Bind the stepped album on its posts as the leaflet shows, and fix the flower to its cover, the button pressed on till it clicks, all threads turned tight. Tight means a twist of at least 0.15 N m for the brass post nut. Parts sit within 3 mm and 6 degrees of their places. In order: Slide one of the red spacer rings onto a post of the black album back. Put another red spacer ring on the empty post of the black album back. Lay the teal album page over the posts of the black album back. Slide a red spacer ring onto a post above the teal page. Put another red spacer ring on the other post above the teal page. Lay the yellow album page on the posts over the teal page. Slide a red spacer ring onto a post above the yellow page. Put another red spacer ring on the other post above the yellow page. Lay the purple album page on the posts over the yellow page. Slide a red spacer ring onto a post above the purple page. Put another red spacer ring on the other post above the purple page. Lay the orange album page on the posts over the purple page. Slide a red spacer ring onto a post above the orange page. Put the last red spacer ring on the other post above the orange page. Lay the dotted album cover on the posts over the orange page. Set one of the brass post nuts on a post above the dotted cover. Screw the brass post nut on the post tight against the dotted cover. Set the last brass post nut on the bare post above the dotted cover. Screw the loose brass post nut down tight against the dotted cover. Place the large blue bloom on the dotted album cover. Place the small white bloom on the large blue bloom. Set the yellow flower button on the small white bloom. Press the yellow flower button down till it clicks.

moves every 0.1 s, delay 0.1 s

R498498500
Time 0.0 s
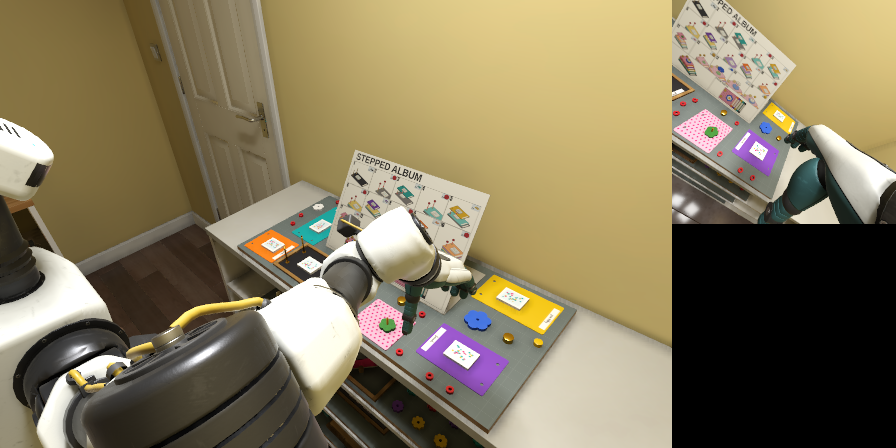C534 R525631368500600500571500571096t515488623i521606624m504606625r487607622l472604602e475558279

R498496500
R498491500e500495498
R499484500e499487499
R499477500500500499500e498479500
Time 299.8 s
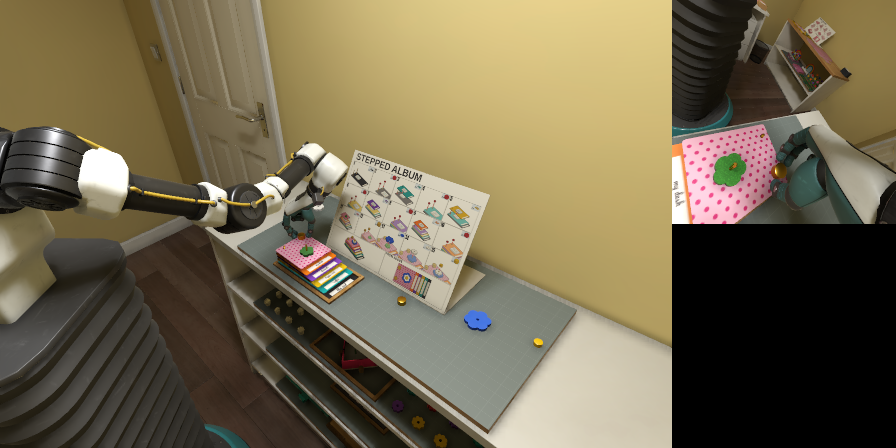C534 R458676491500600500401500517026t515527624i523568626m506567625r490540566l479539560e435614428

R498498499500501500500
R498498499500502500500t500504500i500494500m500495500
Rt500499500i500494500m500495500
Ri500494500m500495500
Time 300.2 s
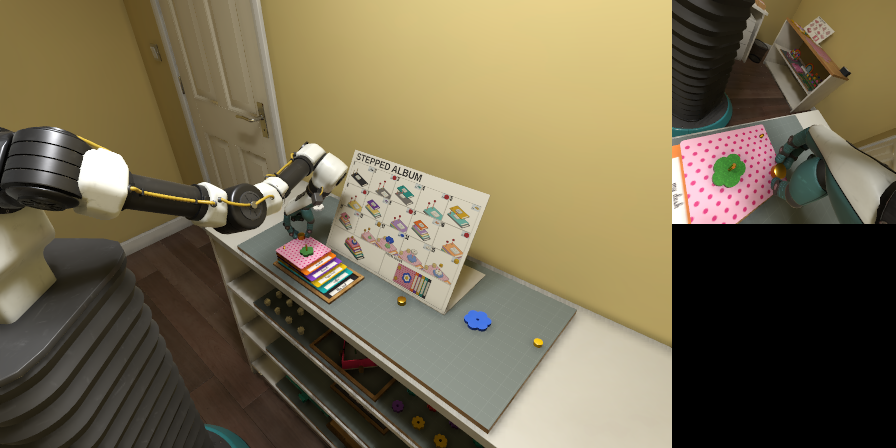C534 R458676491500600500402500519018t515529624i524562626m506562625r490540566l479539560e435614428

R499498499500501500500t500501500i500498500m500499500
R500499499500510499500t501512497i499495498m500497498r500500499l500500499
R501499499500526499500t502522493i498491496m500493496r500500497l501500497
R500499497500537500500t503527490i498487495m499490495
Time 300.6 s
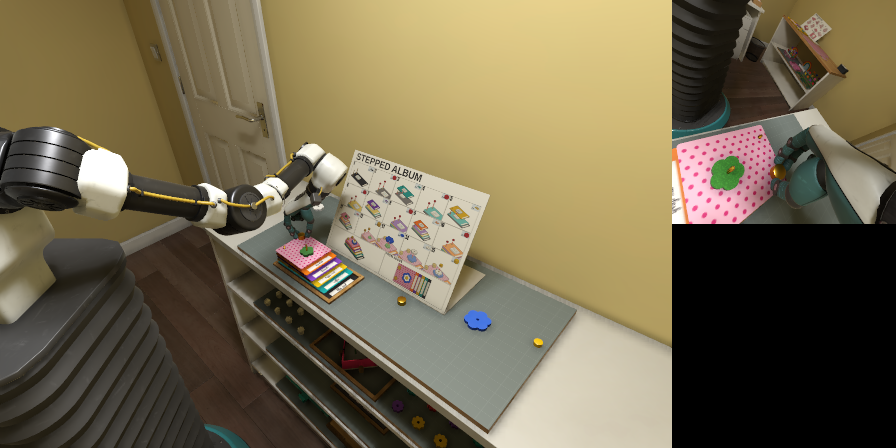C534 R458676492500600500403500524016t515529624i524560626m506560625r490540566l479539559e436615426

R499499498500542500500t503524491m499489495r500500497l501501497
R498499499500546500500i497486495m499488495r500500497l501500497
R498498499501548500500l500500498
R498498499501548500500r500500497l500500498
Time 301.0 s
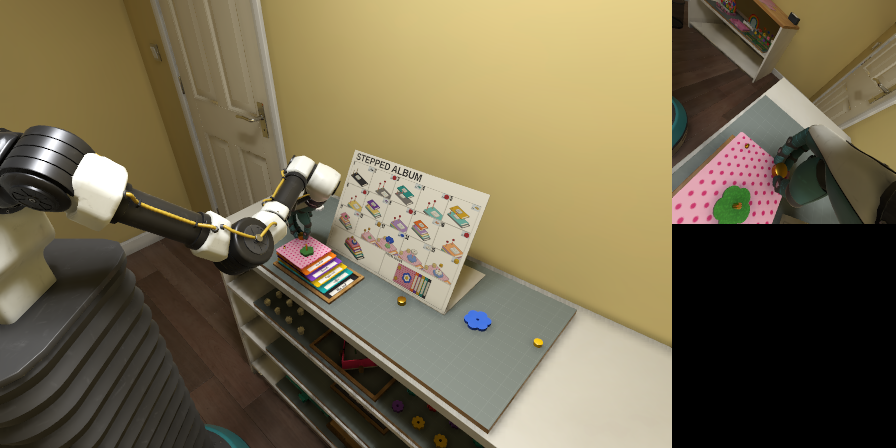C534 R458677491500600499432501573012t514532624i525560625m506560625r491540562l479539556e440624405

R498498499501547500500
R498498500501547500500r499501497l500501498
R498498500500546499500
R499498500500548499500
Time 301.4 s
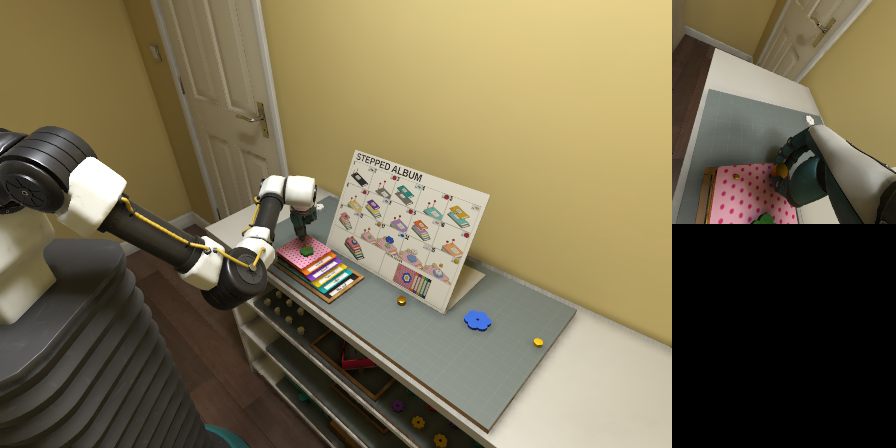C534 R458677491499600500500500600012t514532624i524560626m505559625r490540558l479540553e434633391

R499498500500551499500t505523491r500501499l500501499
R499498500500553499500
R499498501500555499500
R499498501499556499500m500489494r500501499l500501499
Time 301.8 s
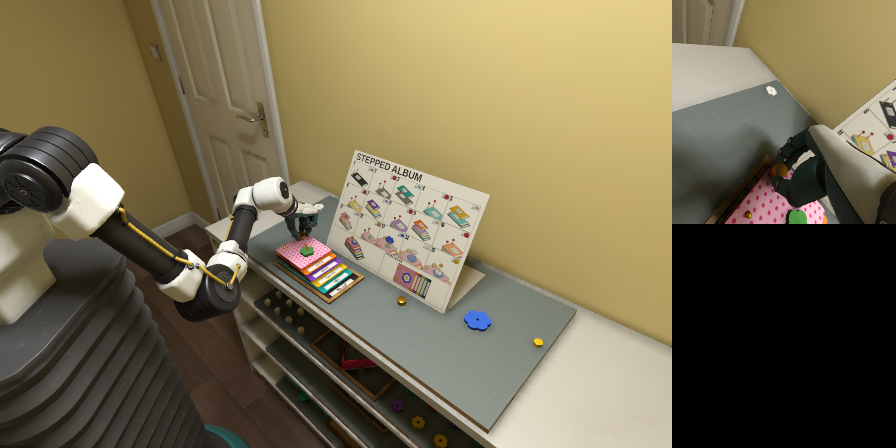C534 R458677491499600500559500581012t515532624i524560626m505559625r490541557l478541552e421639394

R499498500499557500500
R499498500499556500500
R499498500499555499500
R499498500499555499500
